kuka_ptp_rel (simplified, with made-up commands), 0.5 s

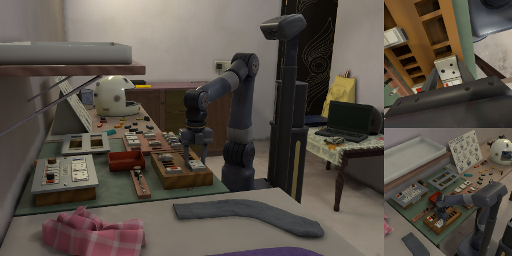R joints -38 3 100 0 77 -54, 305 189 37, 0 0 -100, -100 -3 0, 50. Torso joints 308. Base. Camera 614 1330 462, -24 -94 -25, -97 25 1

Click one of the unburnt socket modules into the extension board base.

PTP_REL {A1 0.34, A2 0.00, A3 -0.04, A4 0.41, A5 0.06, A6 -0.21}
GRIP(61.6)
